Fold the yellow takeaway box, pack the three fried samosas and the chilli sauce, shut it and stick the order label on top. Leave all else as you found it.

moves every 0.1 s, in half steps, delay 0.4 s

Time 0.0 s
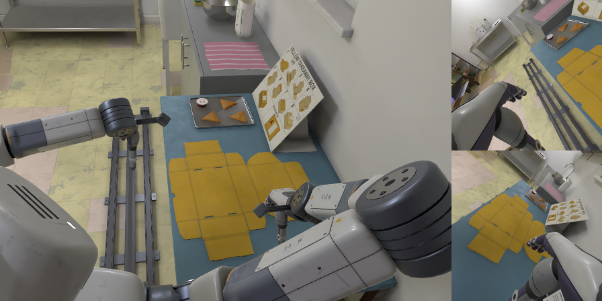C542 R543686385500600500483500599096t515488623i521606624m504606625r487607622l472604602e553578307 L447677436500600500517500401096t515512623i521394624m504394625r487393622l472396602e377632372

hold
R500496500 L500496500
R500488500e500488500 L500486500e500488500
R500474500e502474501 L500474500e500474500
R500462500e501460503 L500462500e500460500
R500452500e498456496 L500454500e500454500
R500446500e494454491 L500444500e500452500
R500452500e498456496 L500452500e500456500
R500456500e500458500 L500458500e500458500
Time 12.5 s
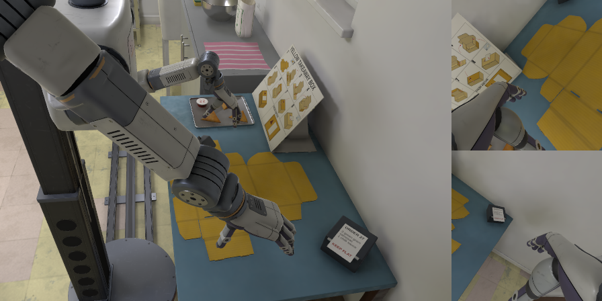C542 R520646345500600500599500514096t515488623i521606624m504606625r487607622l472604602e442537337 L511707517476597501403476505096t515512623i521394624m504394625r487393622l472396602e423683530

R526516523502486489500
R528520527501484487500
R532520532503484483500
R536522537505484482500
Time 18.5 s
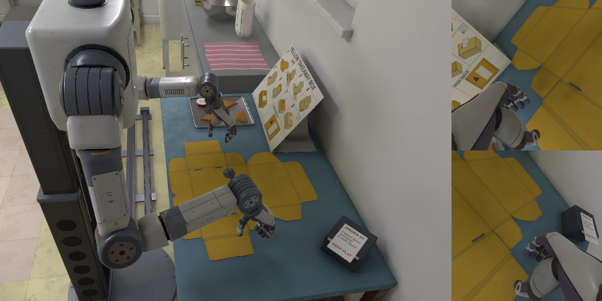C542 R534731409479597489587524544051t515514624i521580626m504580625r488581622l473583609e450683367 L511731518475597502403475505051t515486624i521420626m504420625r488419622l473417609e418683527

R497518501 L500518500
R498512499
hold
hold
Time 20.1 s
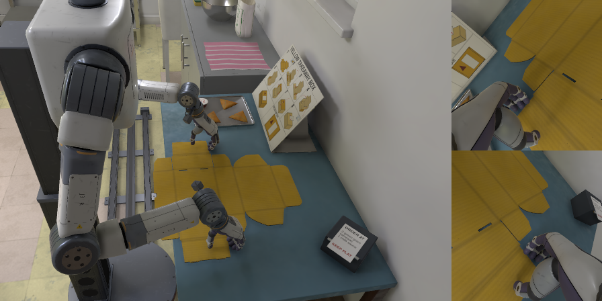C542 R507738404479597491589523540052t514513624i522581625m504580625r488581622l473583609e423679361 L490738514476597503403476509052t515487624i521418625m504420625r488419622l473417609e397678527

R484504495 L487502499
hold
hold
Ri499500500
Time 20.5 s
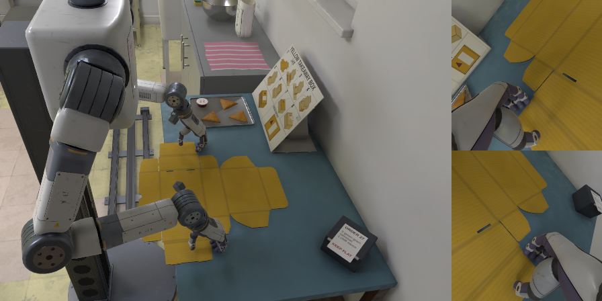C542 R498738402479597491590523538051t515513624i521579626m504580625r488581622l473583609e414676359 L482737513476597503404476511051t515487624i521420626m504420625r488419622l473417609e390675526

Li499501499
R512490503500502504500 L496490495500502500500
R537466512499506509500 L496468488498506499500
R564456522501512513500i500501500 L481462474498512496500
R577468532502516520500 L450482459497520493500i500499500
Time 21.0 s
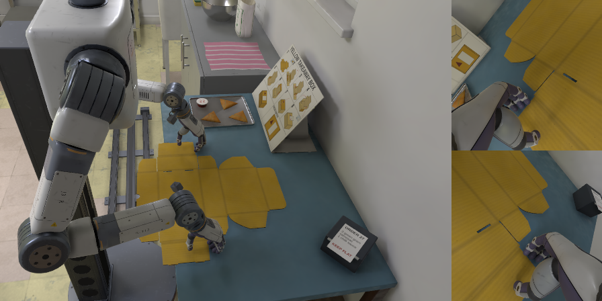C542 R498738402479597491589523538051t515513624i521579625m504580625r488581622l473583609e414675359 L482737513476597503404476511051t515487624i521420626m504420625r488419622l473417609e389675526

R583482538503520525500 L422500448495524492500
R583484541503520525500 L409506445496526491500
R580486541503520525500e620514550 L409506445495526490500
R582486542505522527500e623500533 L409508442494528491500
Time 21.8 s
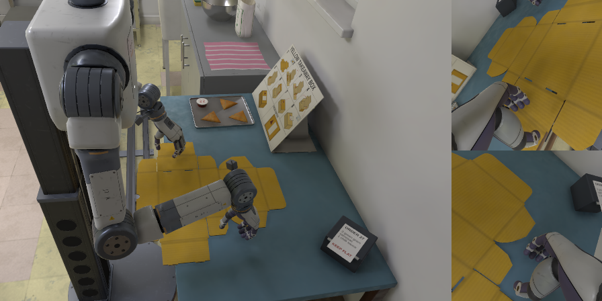C542 R525728415451587502586547519052t515513624i521580625m504580625r488581622l473583609e453685375 L458733496487599504409486538051t515487624i521420625m504420625r488419622l473417609e369658529

R579508550e593462521 L409508445495526490500
R564522545e573464515 L413508447495526490500
R540526530e544478516 L430506458495520492500
R518514513 L464502478
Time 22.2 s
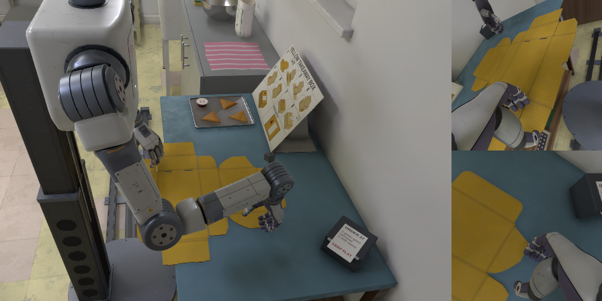C542 R542726425442581509581557512052t515513624i521580625m504580625r488581622l473583609e477679380 L439735484494600503417493555051t515487624i521420625m504420625r488419622l473417609e360645531

hold
R500500500
hold
hold
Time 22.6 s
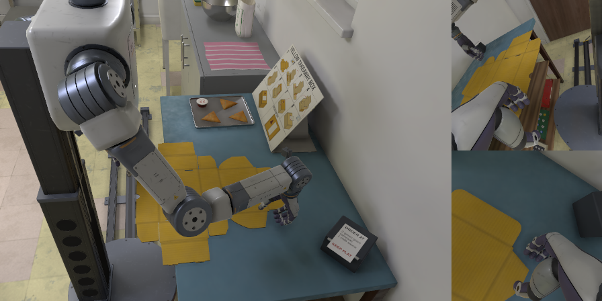C542 R552730431441581509581558512052t515513624i521580625m504580625r488581622l473583609e488674383 L426736476500600501425500566051t515487624i521420625m504420625r488419622l473417609e356638532

L502500501500502500500
Lt504498501i501496500m500499500
Lt528484499i501484499m500487502r500495500
Lt549461487i504456488m500462499r499483500l497492498
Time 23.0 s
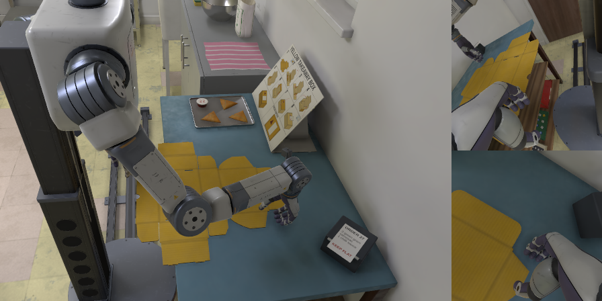C542 R552730431442581509581557512052t515513624i521580625m504580625r488581622l473583609e488674383 L426736476500600500425500566051t515487624i521420625m504420625r488419622l473417609e356639532

Lt550440469i505448478m500442487r497460494l493483494
Lt523431456i504457475m500443476r496447480l489467482
Lt494444461i502480484r496456477l491470480
Lt484468478i501491492m500486489l495481485
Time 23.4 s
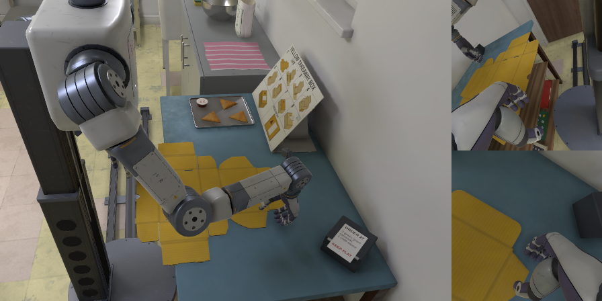C542 R552730431442581509581557512052t515513624i521580625m504580625r488581622l473583609e488674383 L426736476500600500426500567053t531479625i522410625m504413627r488417622l473417609e356639532

Lt487488493i501496496m500495495r499491491l498492492
Lt493496499l499496496
L500520500
L500552500t497499500i500501500
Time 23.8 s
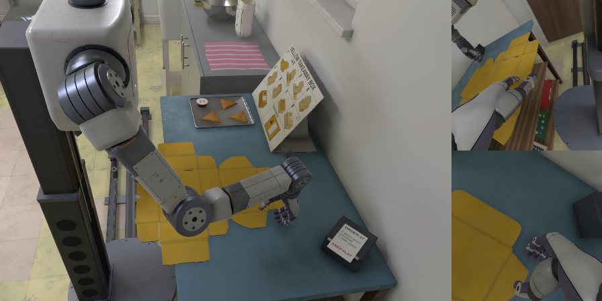C542 R552730431442581509581557512052t515513624i521580625m504580625r488581622l473583609e488674383 L426736476500600500426500567032t563401577i526359600m504349604r483358601l461381589e356639532

L500566500t499499498i500501500
L499554502i500497496
L500540500
L500536500
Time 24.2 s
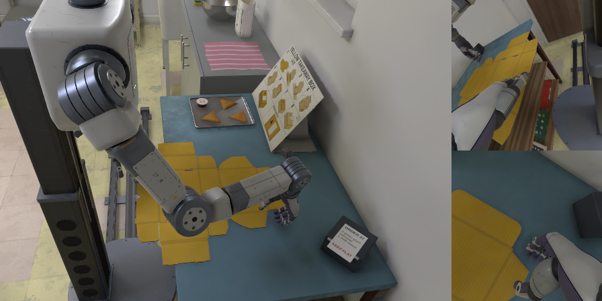C542 R552730431442581509581557512052t515513624i521580625m504580625r488581622l473583609e488674383 L426741476500600500426500567029t556397576i527360601m504347602r483356597l460377585e358642532

R488498500 L500528500m501501501
R469496500 Lr500501501
R453494499
R449492498t501500500 Lm501502503r500501502
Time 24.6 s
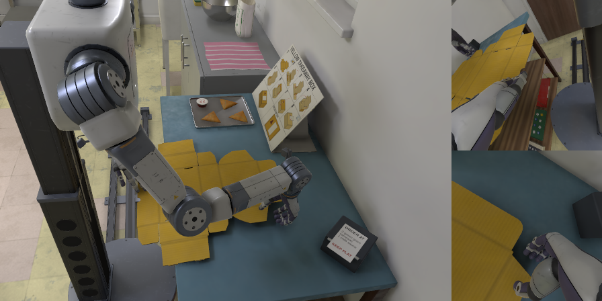C542 R552730431442581509581557512052t515513624i521580625m504580625r488581622l473583609e488674383 L426751476500600500426500567028t556396574i526360601m503346601r483356597l460377585e361648531

R460494500 L517488503m501502503r500501502
R480498502 L550464508m501502503r500500501
L581460511496500495500m500502502
L593478514490500489500m499503503
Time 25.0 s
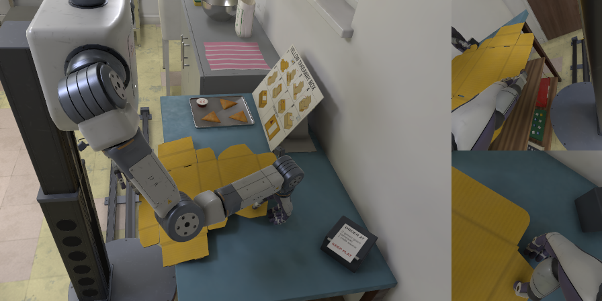C542 R544729431443581509582556511052t515513624i521580625m504580625r488581622l473583609e481677380 L426752476500600500425500567029t556396574i526359601m504346601r483355597l460377585e362649531

L596498513485500486500m499500499r500500499
R500498500 L592506511484500485500i500501500m499498497
L570518509489498488500i500497496
L536532506495498492500
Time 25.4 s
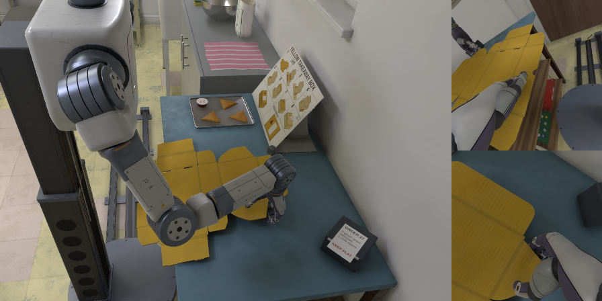C542 R541729431442581509582557512052t515513624i521580625m504580625r488581622l473583609e479678379 L440746478504600497426505567027t556396574i526359601m505349605r483355598l460377585e368652537

L511542502498500496500
L500548500r500501501
Ri501499500 L499546502i500503502m499502502r500501502
Ri501498500 L498536503i501503503m499502504r500501502
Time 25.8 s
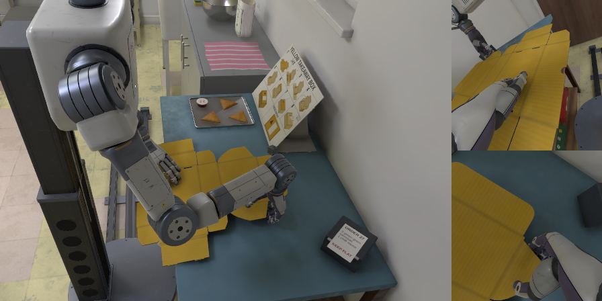C542 R541729431442581509581557512052t515513624i521581625m504580625r488581622l473583609e479678379 L455749479512599489426517565029t556396574i526359600m505346600r483355597l460377585e380659544

Li501504504r500502503
Lm499505507r500504506l499499499
Ri500497500 L497522501i501505505m499507509r500506507
R500496500 Li501506505m499508510r500507509
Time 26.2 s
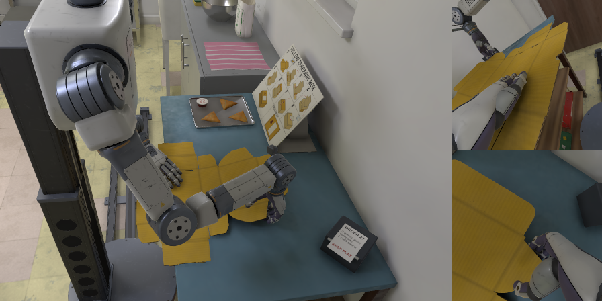C542 R541728431442581509582557511053t515513624i521582625m504580625r488581622l473583609e480678379 L455754479519597484428524565034t556396574i526353593m505341595r482351593l460377585e384661546

R488470500 Li501506505m499508510r500508509l500501501
R473440497501500498500i500497500 Li501506504m499509511
R458426495503496492500 Li501507506r499509510
R448430493503492488500 Li501506507m498510512
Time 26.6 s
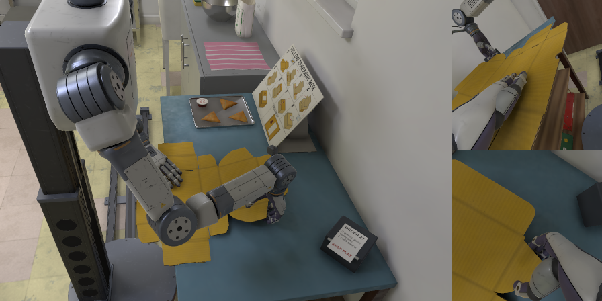C542 R541728431442581509582557511052t515513624i521581625m504580625r488581622l473583609e480678379 L455754479519597483428525564034t556396574i527353592m505341595r483351593l460376584e384661546

R442436491503484483500i501496500 Lm498511513r499509510
R441442489503478483500 Li501506508m498512514r499510511
R444452488505472484500 Lm498513515
R447462486507468485500 Li501507508m498514515r500511511
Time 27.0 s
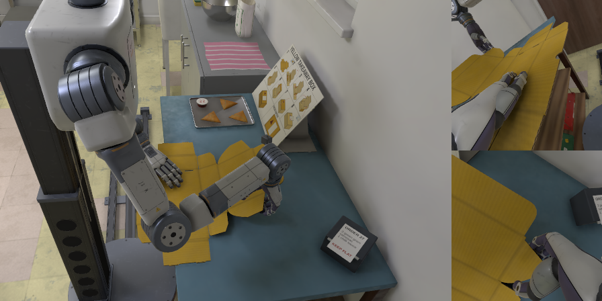C542 R533715430447584509584552514052t515513624i521581625m504580625r488581622l473583609e474679373 L456754479520597484428525564033t556396574i527354592m505342596r482352593l460377585e383661546

R450470485507466485500 L495524504i501507508m498515516r500511512
R453476485507468485500 Li501507509m498516516r500511512
R455482486509466486500i499496499 Lm498517516
R459486486507464488500 Lm498517517r500511511
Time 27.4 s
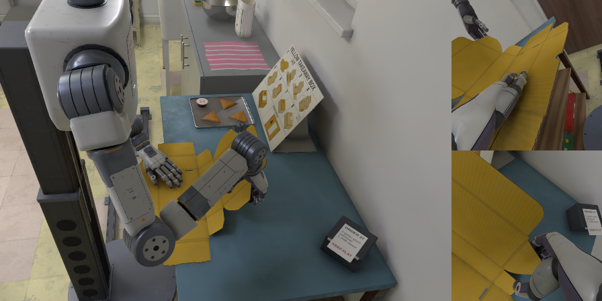C542 R522704428458591503586539532052t515513624i522581625m504580625r488581622l473583609e466679364 L456754479520597484428526564032t556396574i527355593m505343597r482353595l460377585e383661546

R465490488506464490500 Lm498517517
R472496487508466491500 Li501507507
R474500488508466491500i500498500 Li501507507m498518517
R474500488508464491500
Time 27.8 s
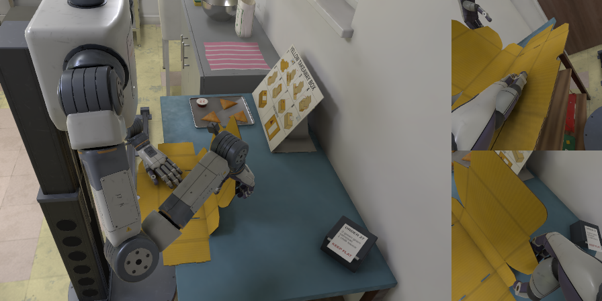C542 R512700424468595498579528554051t515513624i521579625m504580625r488581622l473583609e459676353 L456753478521596483428527564031t556396574i527356596m505345599r482355597l460377585e383661546

R474500488505464492500i500499501 Li501507508m498519517
R474502488505464492500 Li501507508
R478504491507464493500 Lm498519517
R478508493507464493500 Li501506507
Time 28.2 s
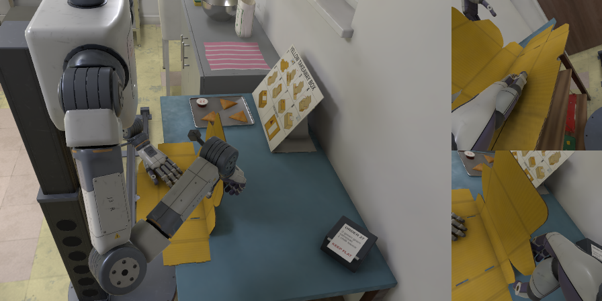C542 R506699422476597496565519574051t515513624i521579625m504580625r488581622l473583609e454672344 L456753478521596483428527564030t556396574i527357596m505345600r482355598l460377585e384661546

R480512494507464493500 Lm498519517
R479516496505464492500
R479516496505464492500 Li501507507
R479518499505464492500i501500500 Lm498520517
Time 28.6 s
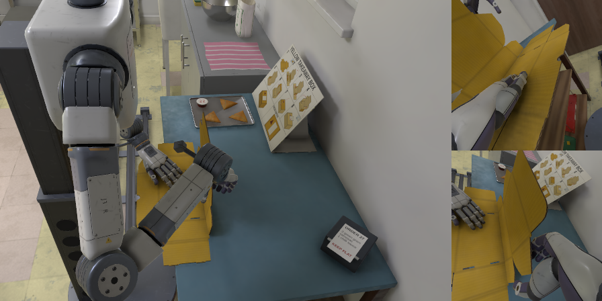C542 R501700420483598495544512589051t515513624i521580626m504580625r488581622l473583609e452667337 L456753478521596483428527564030t556396574i527357597m504346601r482356598l460377585e384661546

R481522504507464493500 Lr500508509
R483528513507464493500 Li501506506m498520517r500508508
R485542531505466492500i501501499
R491554549504470493500i501502499 Lm498520518
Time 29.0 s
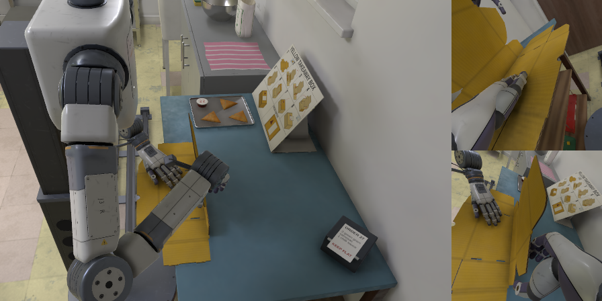C542 R497703419491600496520506598051t515513624i521579626m504580625r488581622l473583609e451662332 L456753478521596483428527564030t556396574i527357597m504346601r482356598l460377585e384661546

R493560560503474495500
R495558563503480495500i500503500 Li501505505r500507507
R496556566502488497500i500503501e502544560
R496552566e497544564
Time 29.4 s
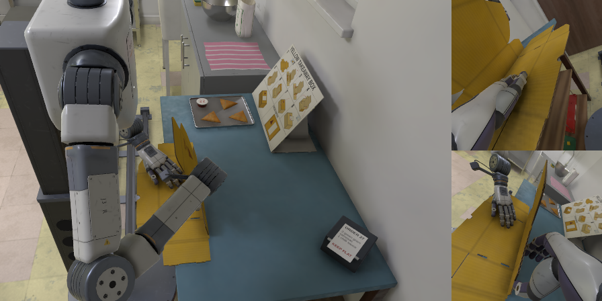C542 R493711425498600498496501600051t515513624i521578625m504580625r488581622l473583609e453665335 L456753478521596483428527564029t556396574i527357597m504346601r482356599l460377585e384661546

R489552566 Lr500507507
R481550559 Lm498521519
R486532536
Lm498522519r500507507
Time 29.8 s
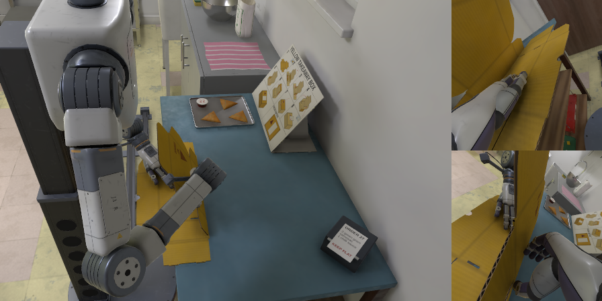C542 R492722438500600500486500599052t515513624i521580625m504580625r488581622l473583609e454674348 L456753478521596483428527564030t556396574i527357597m504346601r482356598l460377585e384661546

R500504500
hold
Ri501504500 Lr500506506
Lm498522519
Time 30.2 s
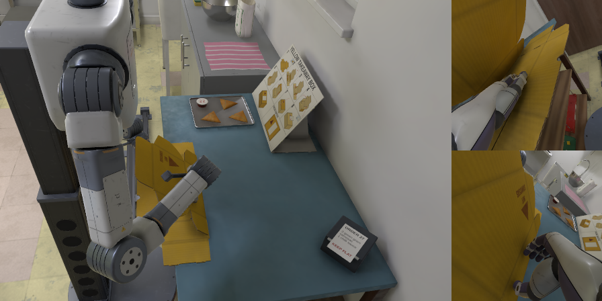C542 R490729447500600500486500599051t515513624i521579625m504580625r488581622l473583609e453678355 L456753478521596483428527564030t556396574i527357597m504346601r482356598l460377585e384661546

Ri501504501
R506498480i501504501
R514486447i501504501 Li501505505m498523519
R523476422 Lr500505506
R526472414i501499500
R528470414i501498500
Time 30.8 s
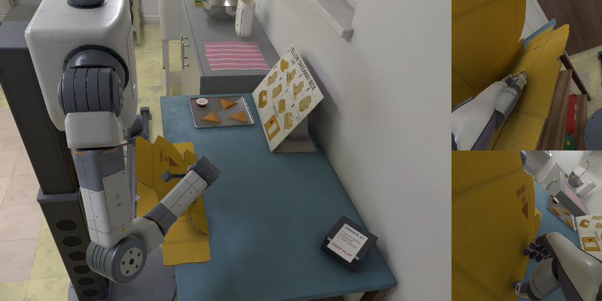C542 R490729446500600500486500599052t515513624i521580625m504580625r488581622l473583609e453678354 L456753478521596483428527564030t556396574i527357597m504346601r482356598l460377585e384661546

R531468418 Li500505506r500505505
R532466419i500497499e502450444 Lr500506506
R534466420 Lm498524520
R531472420502502501500i500497499 Lr500505505
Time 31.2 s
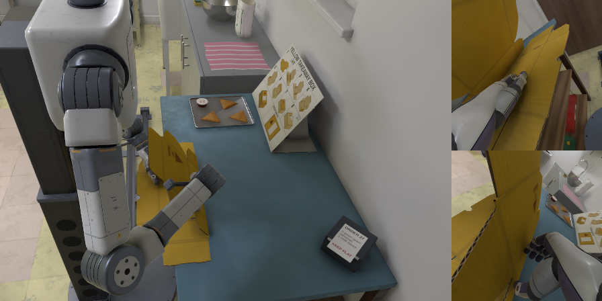C542 R494724431500600500486500599054t515513624i521584626m504580625r488581622l473583609e454669340 L456753478521596483428527564030t556396574i527357597m504346601r482355598l460377585e384661546

R525484419506504502500i500498500 Li501505505
R518498412509508501500
R512512410511514502500
R485520438515514502500 L491512506
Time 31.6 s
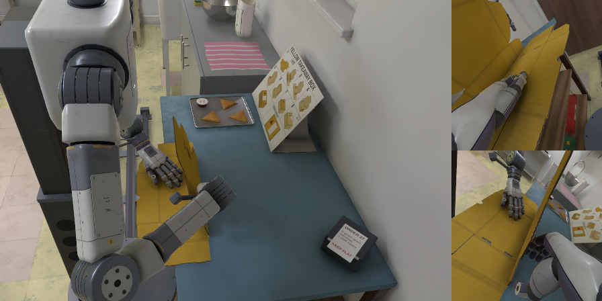C542 R500716414500600500486500599052t515513624i521581625m504580625r488581622l473583609e454658328 L456753478521596483428527564030t556396574i527357597m504346601r482356598l460377585e384661546

R445520489519510500500i500501500 L491480506m498525520r500504504
R415518529521506501500 L497456505513504517500
R401514544522506499500 L503448502512508515500i500499500m499521515r500499499
R400514546522506499500e427500506 L512454496510514511500i499496496m500510507r500496496
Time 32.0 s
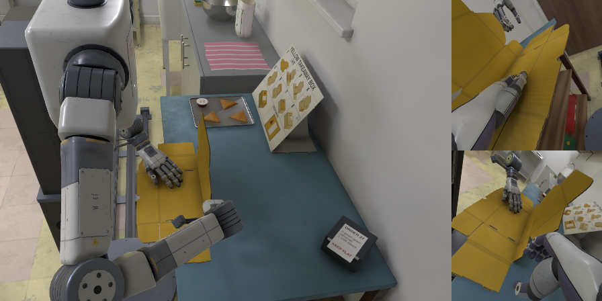C542 R503716396500600508494492599051t515513624i521579625m504580625r488581622l473583609e447646319 L456753478521596483428527564029t556396574i527357597m504346601r482356598l460377585e383661546

R400514543522506499500e422502512 L520462491507518507500i499496496m501500501r500496496
R403516541522506499500 L526472488507520504500i500497497m501482487e545512526
R403516541521506501500 L530480486505522503500m502479483e555516525
R402516542521506501500 L533482485505526503500m501484486e567518528
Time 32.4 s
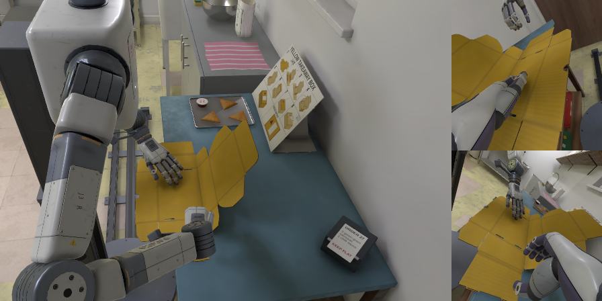C542 R486720402500597523499477597052t515513624i521580625m504580625r488581622l473583609e434643318 L456744479513598488429518569017t556396574i527360601m502369620r482359601l460377585e382658549

R402516542522506499500 L532480487505526503500i500499498m501492492
R409520542524508499500 L532480487505526503500i500500499
R425522540525510497500 L533480485504526505500i500501500
R444524536525514497500 L533482485504526505500
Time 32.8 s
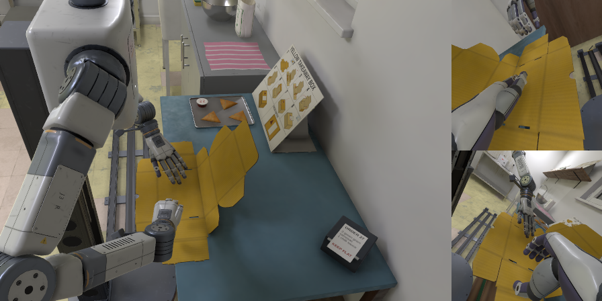C542 R465723412502593538503462593052t515513624i521580625m504580625r488581622l473583609e417644323 L462738476509599491440513579027t556396574i527356597m504352607r482356598l460377585e393661555

R464526531525516497500 L532480487505526503500
R474528531527518495500 L533480485505526503500
R476528530525520494500 L535480486503526502500
R476528530525522494500 L533482485503526502500
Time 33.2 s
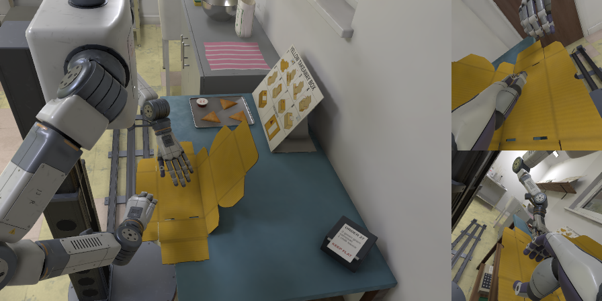C542 R448726421506585553508447584052t515513624i521580625m504580625r488581622l473583609e398647336 L468734473505600493457508590029t556396574i527357596m505347602r482355598l460377585e408664558

R476530530527522495500 L533482485505526503500
R482524524521516497500 L526484488505520503500
R491512514511508498500
hold
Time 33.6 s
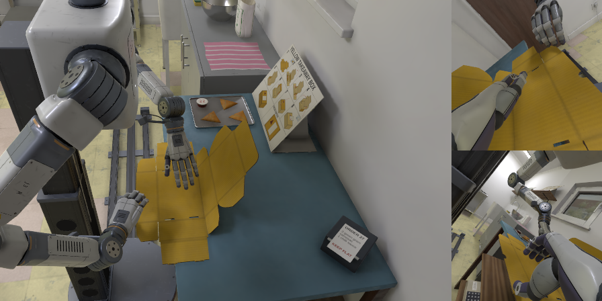C542 R442731428518573566517432571052t515513624i521580625m504580625r488581622l473583609e387653352 L475730471502600496475504597029t556396574i527357597m505347602r482355598l460377585e422667559

hold
hold
Lt510507505i499504506m500502502
Lt523532521i497515515m500511510r501505505l501501502
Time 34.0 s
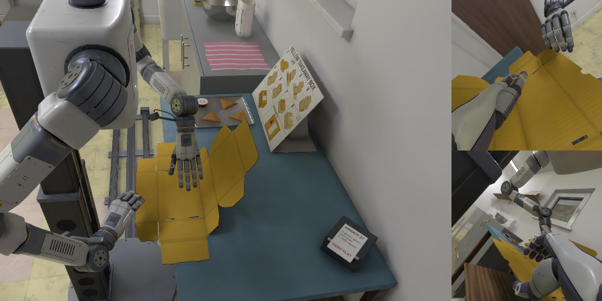C542 R440735432526564572522423560052t515513624i521580625m504580625r488581622l473583609e385657361 L479727469500600499486501599029t556396574i527357597m505347602r482355598l460377585e429668557

Lt514562539i495524521m499524518r503517515l504505506
Lt480586546i495531521m499537519r504523518l507511511
Lt442587531m500534513r504529517l509512512
Lt445559513i499515507r502519510l508513511
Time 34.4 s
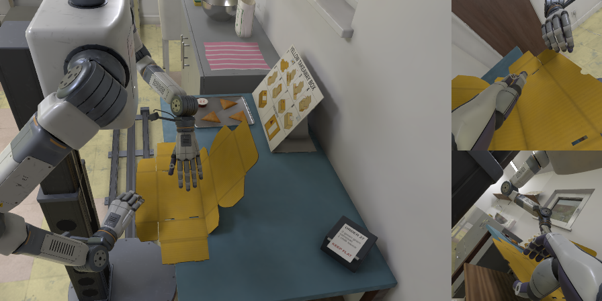C542 R440735432526564572522423560052t515513624i521580625m504580625r488581622l473583609e385657360 L479727469500600499485501599031t561400576i527358599m505348604r482356598l460377585e429668557

Lt470530499m500510501r501514505
Lt491512497
Lt494499500i500503501m500504500r501506501l501503502
R502510501 L497520501t494492500i500509501m500506500r500506500l501504503
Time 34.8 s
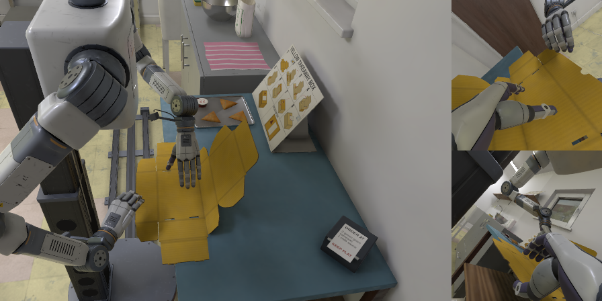C542 R440735432526564572522423560052t515513624i521580625m504580625r488581622l473583609e385657360 L479727469500600499485501599089t538493626i521390623m504388625r487384618l468388597e429668557

R502522504 L496546502t496492501m500506500r500506500l500504502
R503528507 L495558504t499495500m500506500r500505500
R504528509 L495552504m500501500r500505500
R511522509 L496542502m500504500r500504500
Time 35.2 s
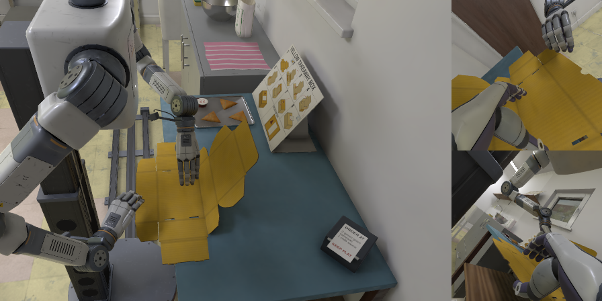C542 R440735432526564572522423560052t515513624i521580625m504580625r488581622l473583609e386657361 L479727469501600499485501599096t517510624i521396625m504395625r487394622l472399604e428668557

R520512510e517516499 L497532501l501501501
R522506509 L500520500
R523504508
R522500507 Lt500496501m500501501
